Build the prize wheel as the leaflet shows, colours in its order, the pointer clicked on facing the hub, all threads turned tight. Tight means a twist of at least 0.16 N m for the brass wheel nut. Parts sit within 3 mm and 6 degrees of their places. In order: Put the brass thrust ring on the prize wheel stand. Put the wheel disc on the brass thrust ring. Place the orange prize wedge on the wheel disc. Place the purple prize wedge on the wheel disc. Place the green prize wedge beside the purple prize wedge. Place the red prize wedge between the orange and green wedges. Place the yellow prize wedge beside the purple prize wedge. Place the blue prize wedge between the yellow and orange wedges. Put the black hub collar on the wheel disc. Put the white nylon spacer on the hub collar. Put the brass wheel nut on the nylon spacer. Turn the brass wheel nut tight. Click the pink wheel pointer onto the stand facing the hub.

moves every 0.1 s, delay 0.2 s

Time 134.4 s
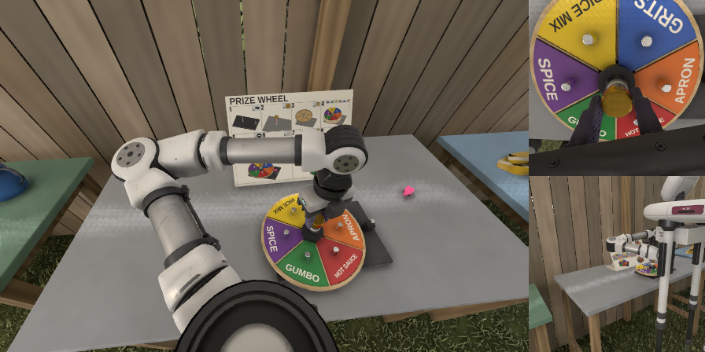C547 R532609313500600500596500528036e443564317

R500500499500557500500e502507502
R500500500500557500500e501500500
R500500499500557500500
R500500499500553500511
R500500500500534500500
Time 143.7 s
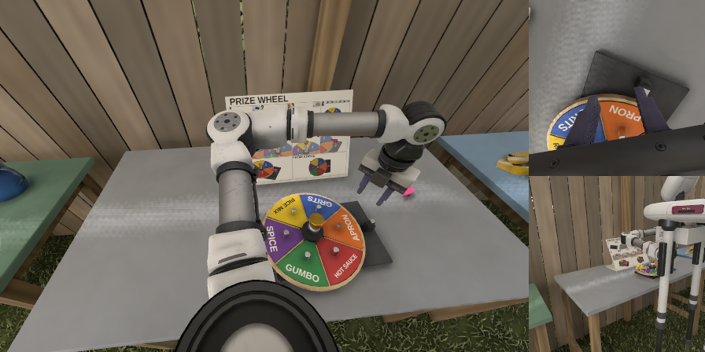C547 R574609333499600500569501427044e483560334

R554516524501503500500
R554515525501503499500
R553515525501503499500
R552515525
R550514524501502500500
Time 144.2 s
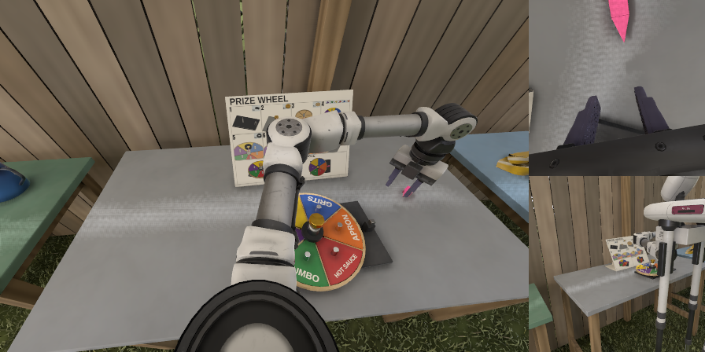C547 R604616347499600500565500424044e513564335

R540511519501502500500
R527508513
R513505508501501499500
hold
hold
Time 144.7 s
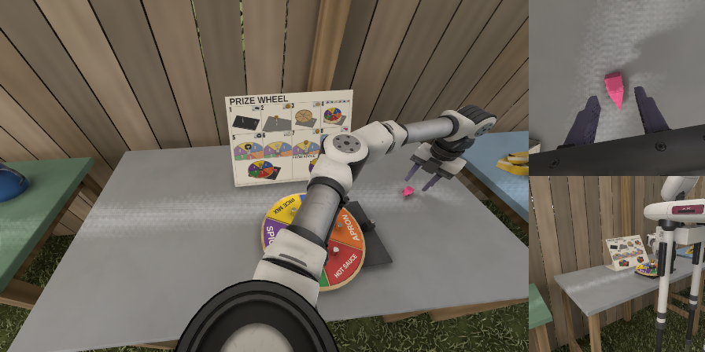C547 R624622356499600499563500422044e540568327

hold
R499506501
R499513501
R499521501500501500500
R499524501
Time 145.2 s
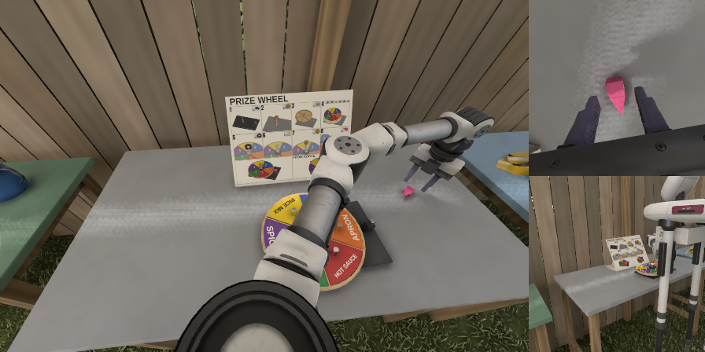C547 R624624357499600500563500422044e540569326

R499519501
R499511500500500500467
R500505500
R500503500
hold
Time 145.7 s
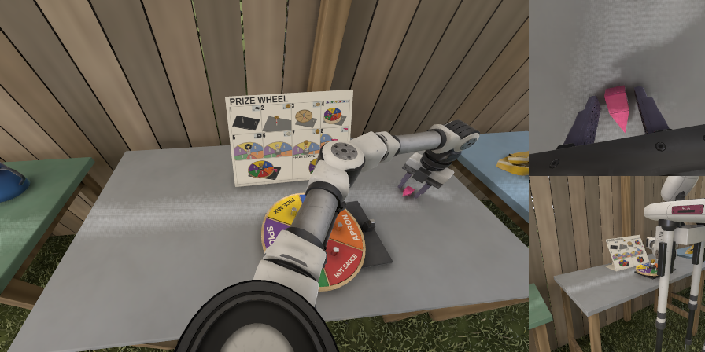C547 R624633357499600500562500421044e540574327

hold
hold
hold
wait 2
R498491498500501500500
R494481495500502500500
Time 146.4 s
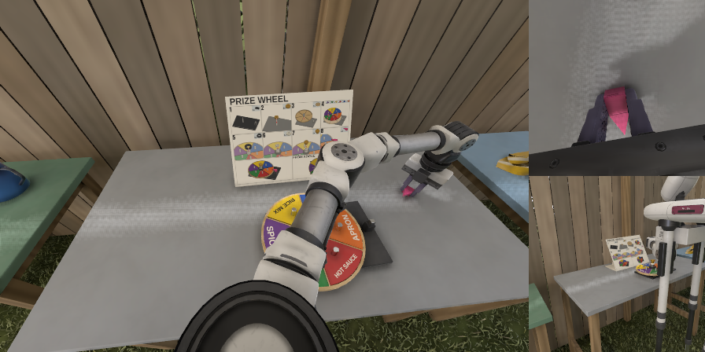C547 R624634357499600500562501421023e540574327

R484471488500505500500
R473466480500508500500
R463469473499510500500
R457476469499512500500
R454483466499513500500
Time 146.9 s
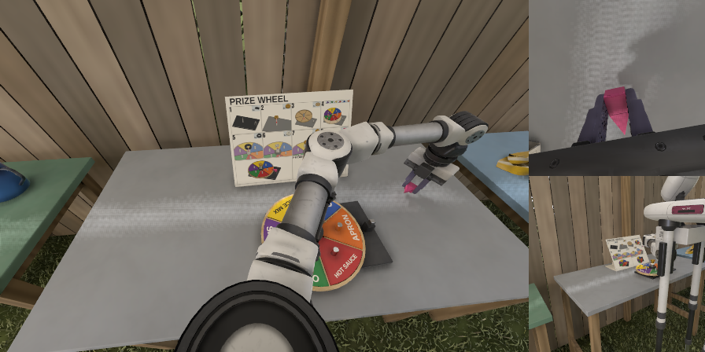C547 R617622352500600501556501417023e530568331

R452488465499514501500
R452492464498514501500
R452493464499514501500
R453497465499514501500
R458501468499513500500
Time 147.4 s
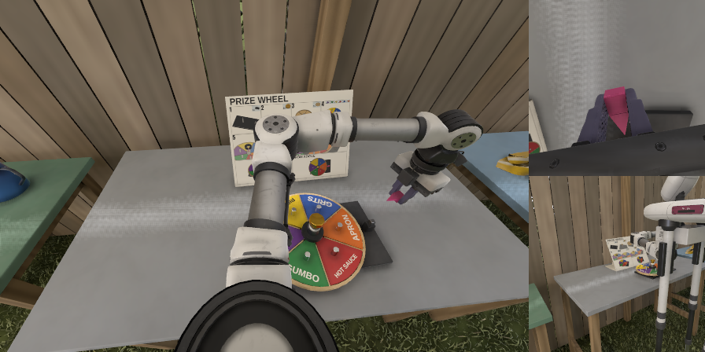C547 R593614334500600501535501406023e504563336

R471506478499509500500e474509499
R484508488499505501500
R493506495
R498502498
hold
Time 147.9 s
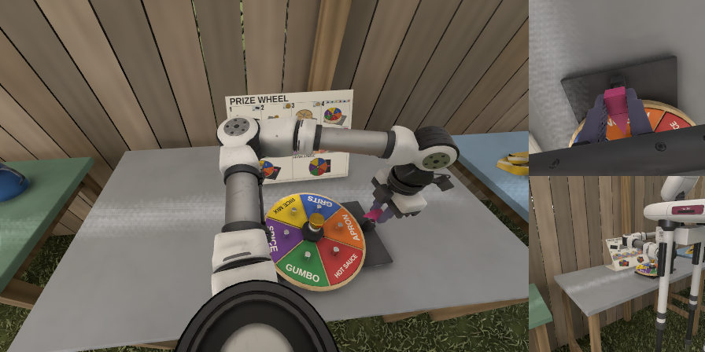C547 R575615321500600501516501401023e487564336

hold
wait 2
R500501500
R500504501
R499505501500501499500
R499505501
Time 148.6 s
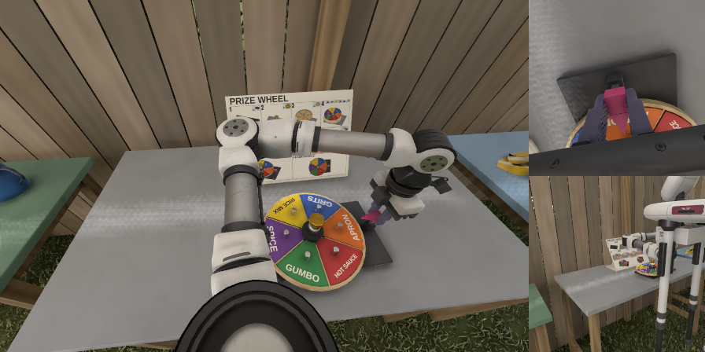C547 R574615320499600500516500401023e487565336

R500506500
R500506500
R500506500
R500506500
R500506500
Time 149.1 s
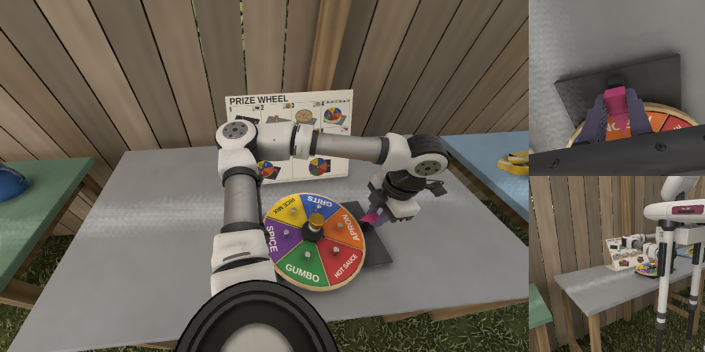C547 R574619321500600500515500401023e486567336

R500506500
R500505500
R500504500
hold
R500501500
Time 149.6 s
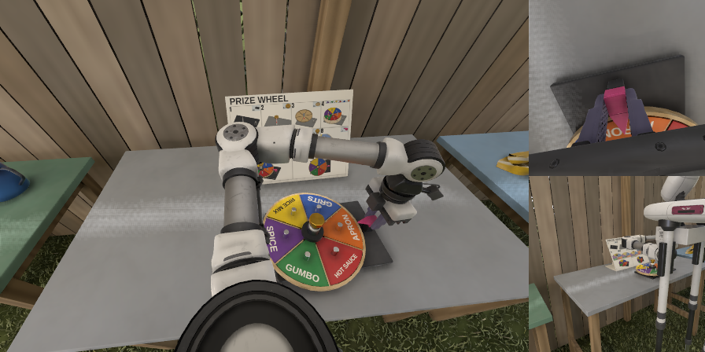C547 R574622321500600500515500401023e486568336

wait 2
R500502500
R500504500
R500507500
R500509500
R499511500
R499514500
R499516500
R499519500
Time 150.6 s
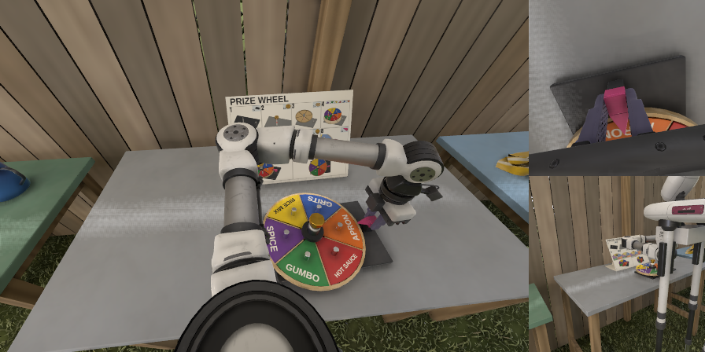C547 R574622321501600501515501401023e486569336

R500501501
hold
hold
hold
hold
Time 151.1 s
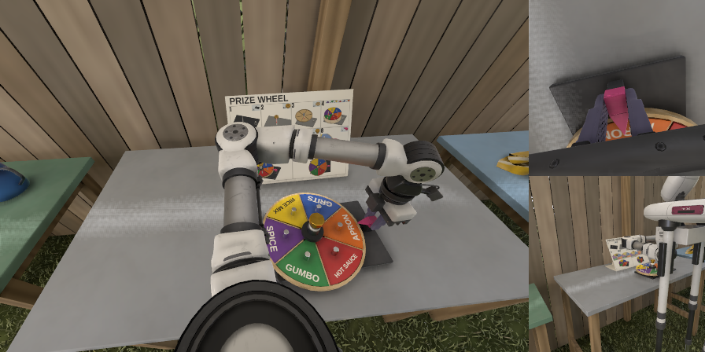C547 R574622320500600501515501401023e486568336

R500501501500500500500
R499500500
R499499500
R499498500
hold
R500498500500500501500
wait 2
R500500500500500500500
hold
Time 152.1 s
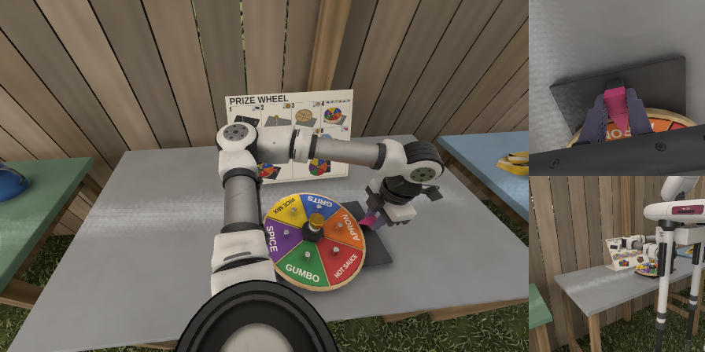C547 R574622320500600501515501401023e486568336

hold
hold
R500500500500500500515
R500499500
R499498500
hold
hold
R500499500
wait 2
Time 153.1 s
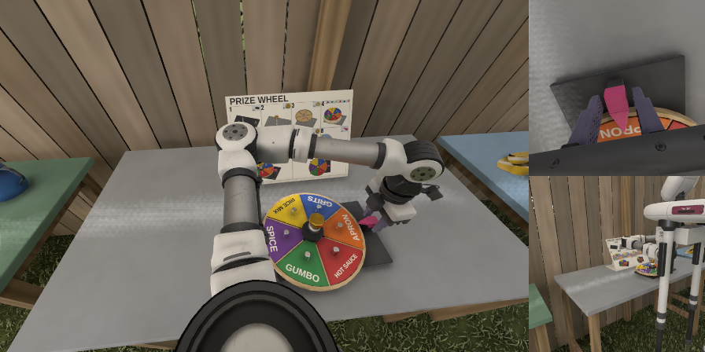C547 R574622321500600501515501401038e485568336

hold
R500491500
R498480499500500501532
R493468493
R486460486
R478458478
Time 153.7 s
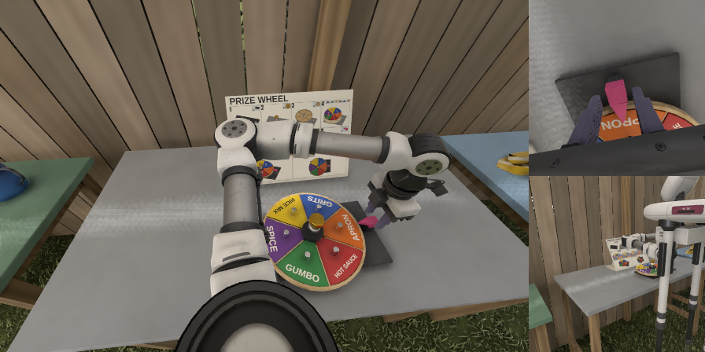C547 R573616320500600501515501401038e486566336

R472461473499500500500
R470463471
R471465472
R477473478
R485483486
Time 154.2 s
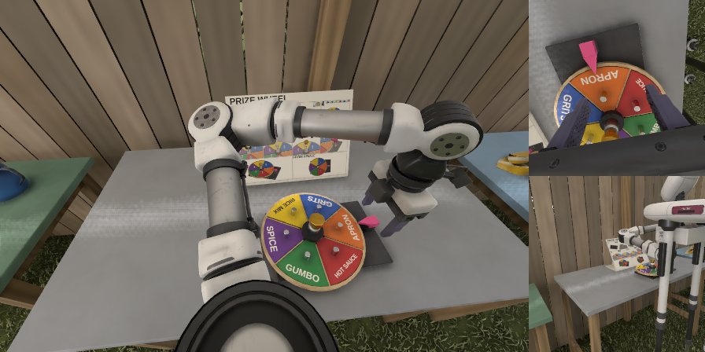C547 R560594307500600501515501401070e477555332

R492492493
hold
hold
hold
hold
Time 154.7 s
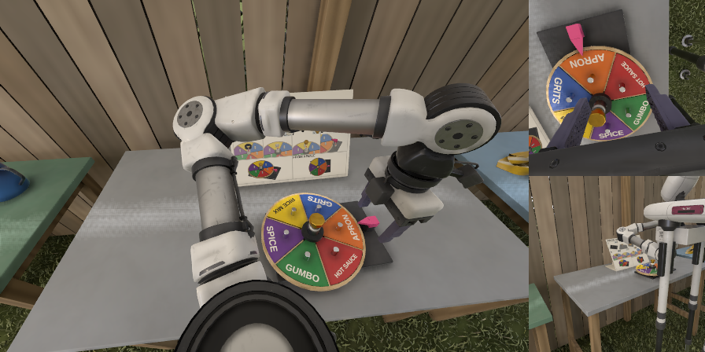C547 R554588301500600500515500401070e472551330

hold
hold
hold
hold
hold
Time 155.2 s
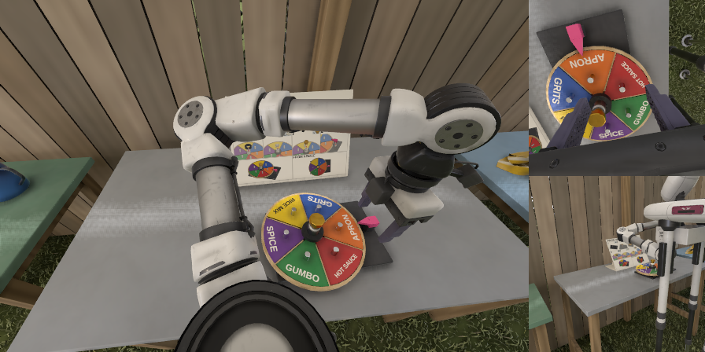C547 R554588301500600500515500401070e472551330

hold
hold
hold
hold
hold
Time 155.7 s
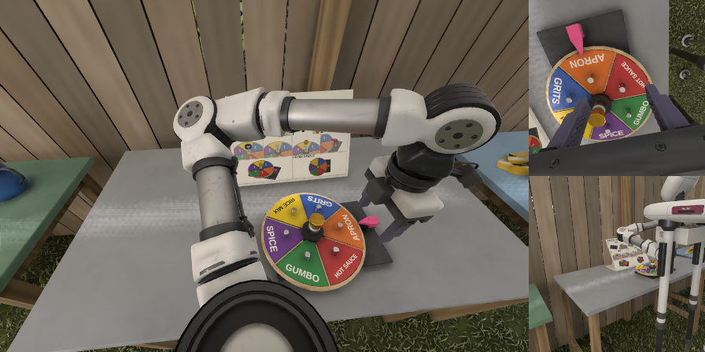C547 R554588301500600500515500401070e472551330

done
